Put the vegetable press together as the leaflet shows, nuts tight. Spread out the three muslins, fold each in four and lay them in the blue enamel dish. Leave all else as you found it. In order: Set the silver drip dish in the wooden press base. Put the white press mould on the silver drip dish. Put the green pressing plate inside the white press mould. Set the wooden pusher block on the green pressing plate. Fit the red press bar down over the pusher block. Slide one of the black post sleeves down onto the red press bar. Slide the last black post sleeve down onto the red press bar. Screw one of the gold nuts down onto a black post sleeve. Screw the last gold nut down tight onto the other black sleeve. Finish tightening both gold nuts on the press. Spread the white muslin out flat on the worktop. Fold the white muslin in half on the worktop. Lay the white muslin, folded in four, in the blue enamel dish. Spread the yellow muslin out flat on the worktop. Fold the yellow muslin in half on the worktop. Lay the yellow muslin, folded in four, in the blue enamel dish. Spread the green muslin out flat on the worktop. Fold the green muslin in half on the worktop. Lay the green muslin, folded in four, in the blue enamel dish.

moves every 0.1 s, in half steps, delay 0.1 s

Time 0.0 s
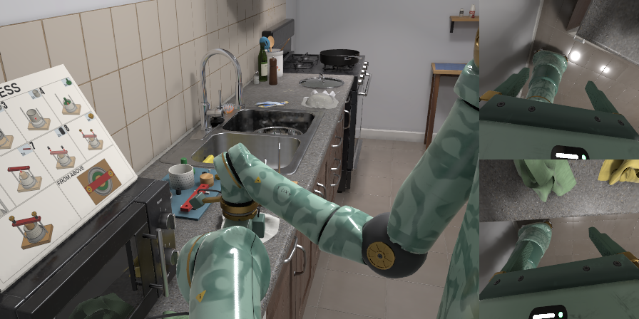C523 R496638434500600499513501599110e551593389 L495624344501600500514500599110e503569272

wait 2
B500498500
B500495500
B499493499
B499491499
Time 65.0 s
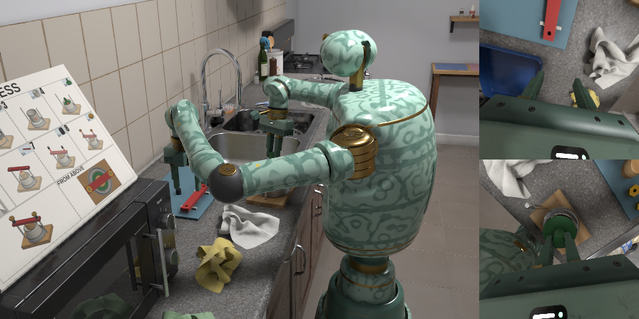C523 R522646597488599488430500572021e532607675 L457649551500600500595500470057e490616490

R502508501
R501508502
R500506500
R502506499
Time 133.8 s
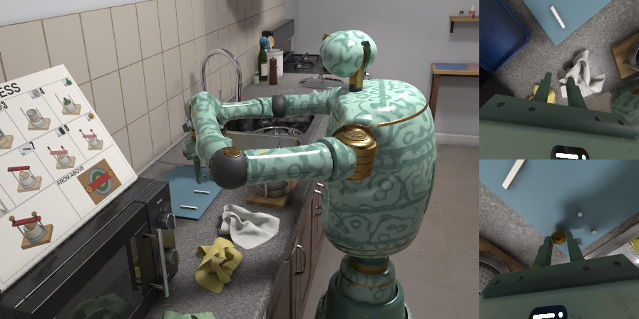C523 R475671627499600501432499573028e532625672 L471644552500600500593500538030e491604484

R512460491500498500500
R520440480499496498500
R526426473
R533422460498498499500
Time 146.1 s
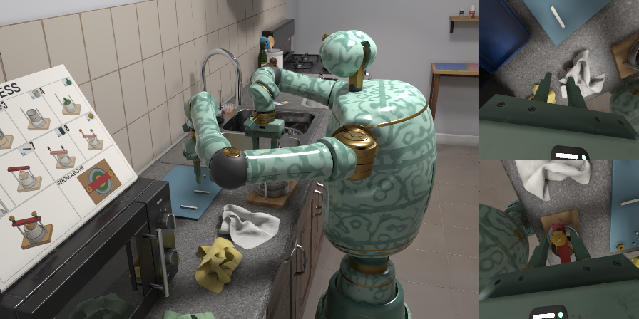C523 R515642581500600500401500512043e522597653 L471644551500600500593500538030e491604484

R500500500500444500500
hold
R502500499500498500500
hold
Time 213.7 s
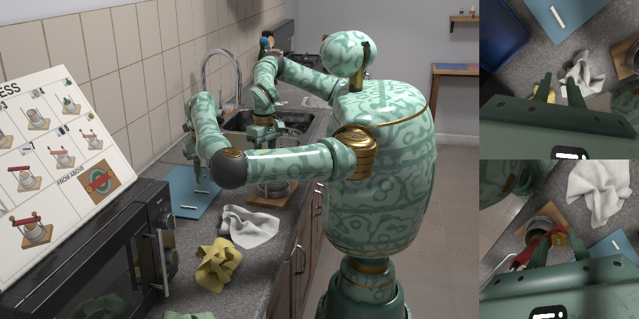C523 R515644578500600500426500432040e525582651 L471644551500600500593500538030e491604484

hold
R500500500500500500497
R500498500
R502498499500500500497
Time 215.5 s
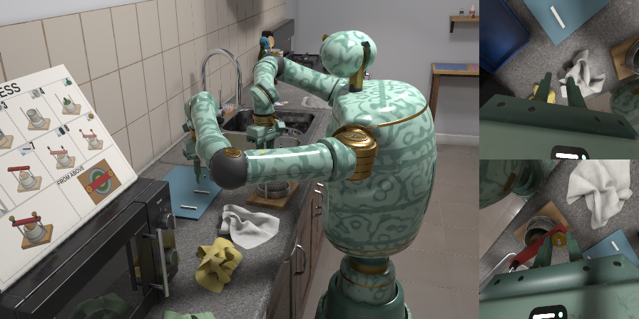C523 R515644578501600500436500423028e524585651 L471644551500600500593500538030e491604484

R502500501499388502500
R502500501499386502500
R502500499500386500500
R502500499500386500500
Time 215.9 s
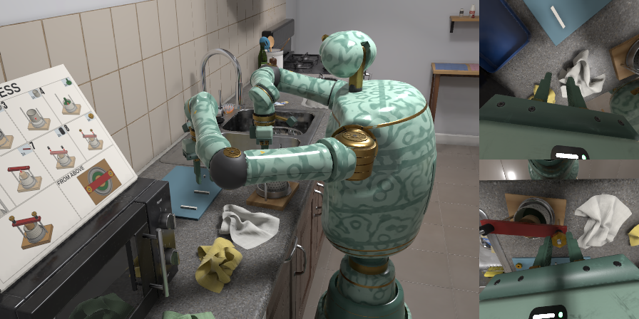C523 R515644578500600499503499400028e522593651 L471644551500600500593500538030e491604484

R500500500500386500500
R500500500498386501500
R502500499498388501500
R502500499498386501500
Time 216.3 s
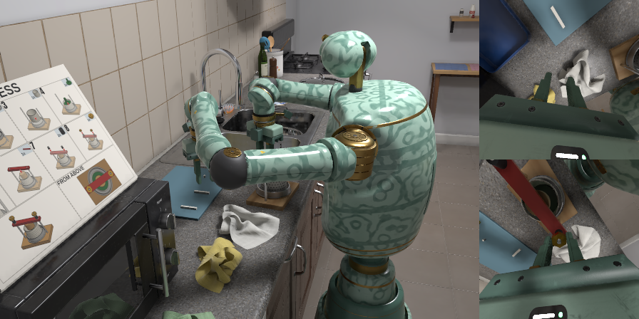C523 R515644578500600500576500435028e520604650 L471644551500600500593500538030e491604484

R502500499500388500500
R502500499500386500500
R502498501500386500500
R502498501498386501500
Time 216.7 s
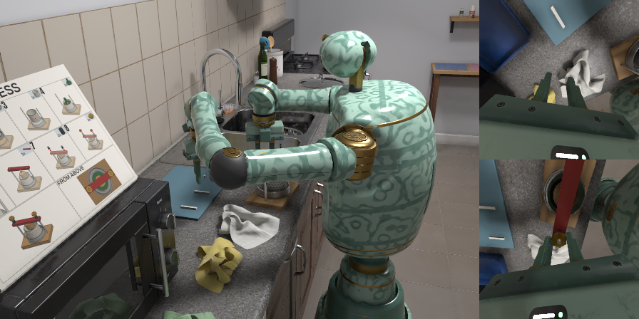C523 R515643578500600500599500513028e519613647 L471644551500600500593500538030e491604484

R502500499498410501500
R502500499500458500500
hold
R502498501500500500500
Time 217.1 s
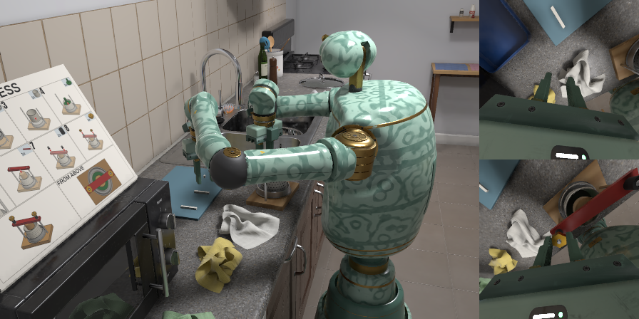C523 R515643578500600500574500568028e519618645 L471644551500600500593500538030e491604484

hold
R502498499
R502496499
hold
hold
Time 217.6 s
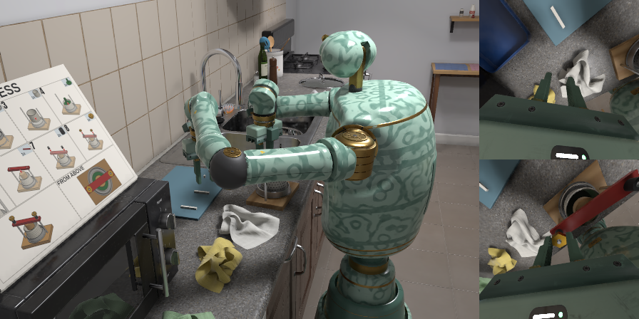C523 R515643578500600500573500568028e519618645 L471644552500600500593500538030e491604484

R502498499500500500515
hold
hold
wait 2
R500500500500526500500
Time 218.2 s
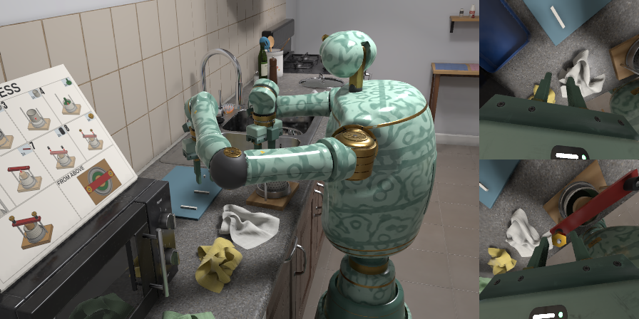C523 R515643578500600500573500568043e519618645 L471644551500600500593500538030e491604484

R502500499500574500500
R502500501500610500500
R502498499500622500500
R502498499500620500500
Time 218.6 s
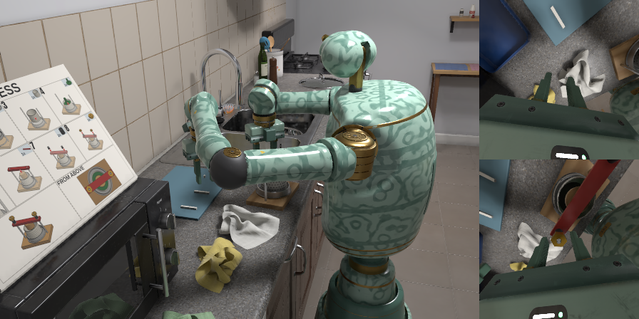C523 R515643578500600500596500527043e519613647 L471644551500600500593500538030e491604484

R500498500500620500500
R500498500500622500500
R502498499499620498500
R502498501499620498500
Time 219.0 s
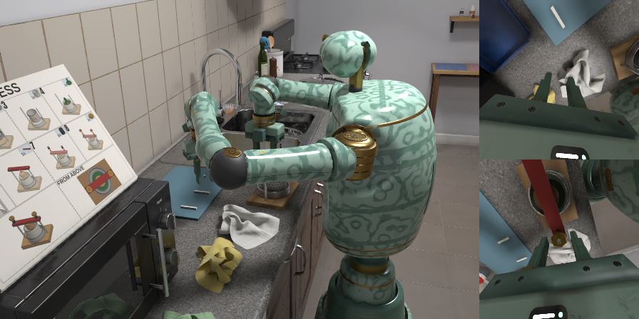C523 R515643578500600500575500433043e521597650 L471644551500600500593500538030e491604484

R502498501500622500500
R502498499500620500500
R501496498499620498500
R499498498499622498500
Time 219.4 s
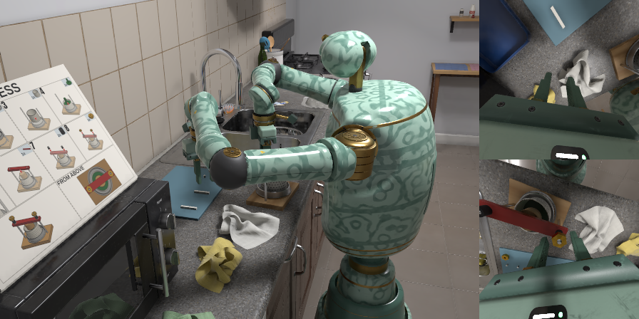C523 R515643578500600500506500400043e523587651 L471644551500600500593500538030e491604484

R500498500502620499500
R502498499502594499500
R502498499500548500500
hold
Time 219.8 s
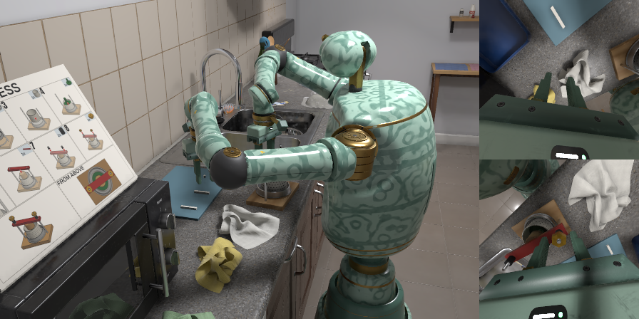C523 R515643578500600500428500431043e528575649 L471644551500600500593500538030e491604484

hold
hold
hold
R502498499500500500497
hold
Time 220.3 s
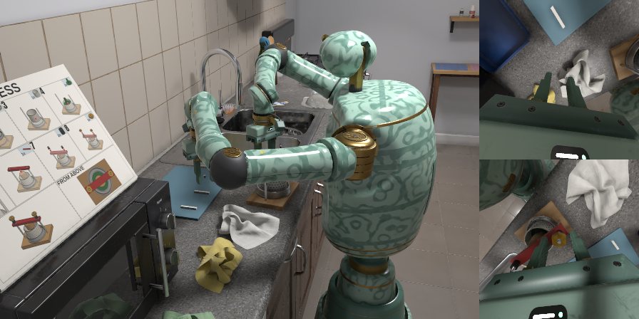C523 R515643578500600500427500432043e528575649 L471644551500600500593500538030e491604484

R502500499500500500497
R502500499500500500497
R502500499500500500497
R501498502500500500497
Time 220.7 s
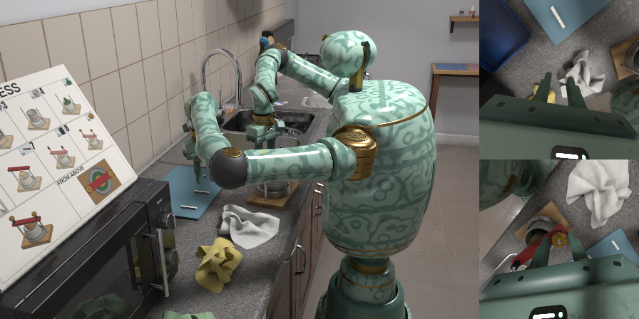C523 R515643578501600500426500432036e528575649 L471644551500600500593500538030e491604484

R501498502500498500497
R502500499500498500497
R502500499500500500497
R502500499500500500497
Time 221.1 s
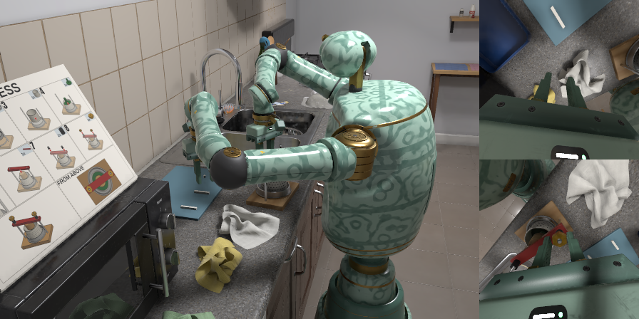C523 R515643578501600499427500432030e528575649 L471644551500600500593500538030e491604484

R500498500500500500497
R502498499500500500497
hold
R502498499500500500497
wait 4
R502498501500476500500
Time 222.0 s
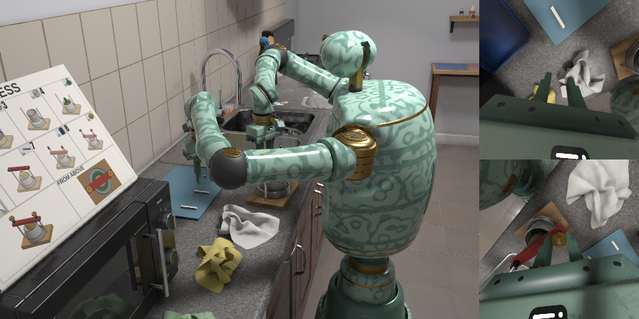C523 R515643578501600499427500432028e528575649 L471644551500600500593500538030e491604484

R502498501500430500500
R501500502500398500500
R501500502499388502500
R500500500499386502500
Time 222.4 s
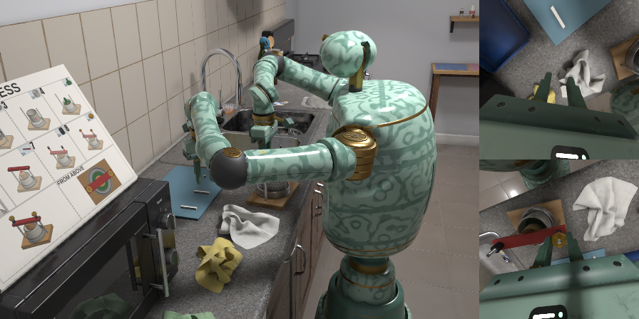C523 R515643578501600500482500402028e524584651 L471644551500600500593500538030e491604484

R500500500500386500500
R500500500500388500500
R500500500498388501500
R500500500498388501500
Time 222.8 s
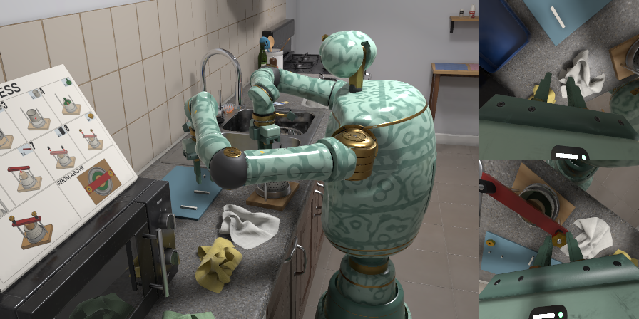C523 R515643579500600500561500421028e521595651 L471644551500600500593500538030e491604484

R501500502498386501500
R502500501498386501500
R502500499500386500500
R502500499500386500500
